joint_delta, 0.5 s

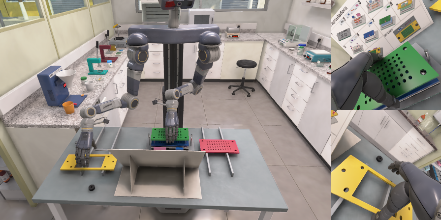R joints 49 21 -12 78 30 -67 -41, 495 -439 76, 5 1 -100, 100 1 5, 96, tips 15 -22 117, 21 117 118, 4 117 119, -13 117 115, -28 114 95. L joints 35 -25 -75 107 -46 -66 36, 335 -28 100, 5 -2 -100, -100 2 -5, 96, tips 15 13 122, 21 -112 121, 4 -106 125, -12 -109 120, -28 -102 104. Torso joints 743. Base. Camera 1283 -4 854, -85 -4 -52, -3 100 -2

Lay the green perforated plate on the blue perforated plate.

R500500500501500500500500t500501500i500500500m500500500r500500500l500500500 L480501532476500530516496t497479503i500519506m501512501r501508502l500500501 B500500500
